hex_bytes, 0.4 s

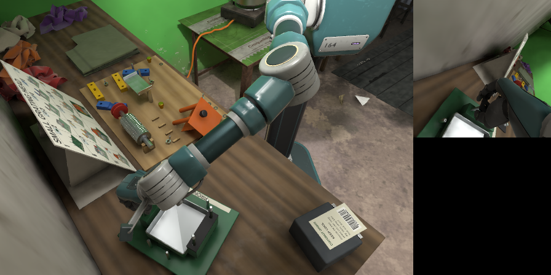R -175 654 323, 4 100 7, -87 0 50, 19, tips 15 30 124, 24 63 126, 7 65 126, -10 41 64, -21 39 59. Base. Camera 1556, -1 77 64, 100 2 0

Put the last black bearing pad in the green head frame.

7F37FB7F7800800800D898008008008008008008008008008008008007FC7FB813800802803
